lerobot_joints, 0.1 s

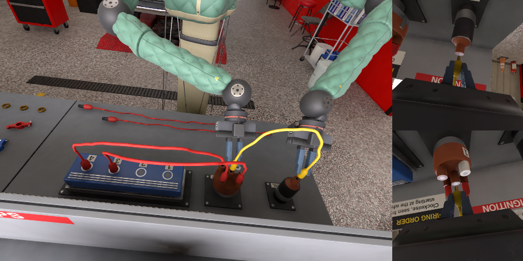R joints 68 -7 -93 69 22 -62 77, 861 381 174, 71 22 -67, -29 96 0, 16. L joints 68 74 -96 100 27 -32 71, 814 590 171, 74 6 -67, -9 100 -1, 16. Torso joints 885. Base. Camera 1222 322 642, -68 -13 -72, -28 96 10
{"right_j1.pos": 67.5, "right_j2.pos": -6.7, "right_j3.pos": -93.4, "right_j4.pos": 68.5, "right_j5.pos": 21.6, "right_j6.pos": -62.3, "right_j7.pos": 76.5, "right_grip.pos": 15, "left_j1.pos": 67.8, "left_j2.pos": 74.0, "left_j3.pos": -95.8, "left_j4.pos": 99.6, "left_j5.pos": 26.9, "left_j6.pos": -31.7, "left_j7.pos": 70.9, "left_grip.pos": 15, "t1.pos": 885.1, "forward.pos": 0.0, "left.pos": 0.0, "turn_left.pos": 0.0}

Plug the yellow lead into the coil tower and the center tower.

{"right_j1.pos": 67.0, "right_j2.pos": -6.8, "right_j3.pos": -93.5, "right_j4.pos": 68.1, "right_j5.pos": 21.1, "right_j6.pos": -61.9, "right_j7.pos": 76.7, "right_grip.pos": 0, "left_j1.pos": 67.1, "left_j2.pos": 73.8, "left_j3.pos": -95.6, "left_j4.pos": 99.3, "left_j5.pos": 25.9, "left_j6.pos": -31.5, "left_j7.pos": 71.6, "left_grip.pos": 0, "t1.pos": 885.1, "forward.pos": 0.0, "left.pos": 0.0, "turn_left.pos": 0.0}
